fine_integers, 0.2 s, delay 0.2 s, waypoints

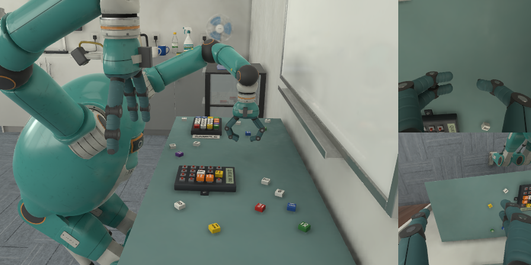R 312 -540 317, 0 1 -100, 0 100 1, 126, tips 0 -75 146, 12 74 147, -12 74 147. L 520 93 53, 0 0 -100, 100 -8 0, 38, tips 0 28 129, 12 -27 131, -12 -27 131. Base. Camera 494 -1075 512, -11 93 -35, 99 12 0
31167,-53980,31691,2,31414,84,12610,0,-7494,14556,1151,7370,14671,-1152,7369,14671,52032,9298,5345,23062,21320,-56,3840,0,2842,12942,1152,-2691,13065,-1152,-2726,13066,0,0,0

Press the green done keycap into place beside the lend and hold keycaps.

31169,-53923,31682,8,31402,-3,12610,0,-7487,14560,1151,7360,14675,-1152,7360,14675,53997,15312,5521,21153,23290,47,3885,0,2835,12938,1151,-2751,13059,-1152,-2737,13057,3,-40,-2
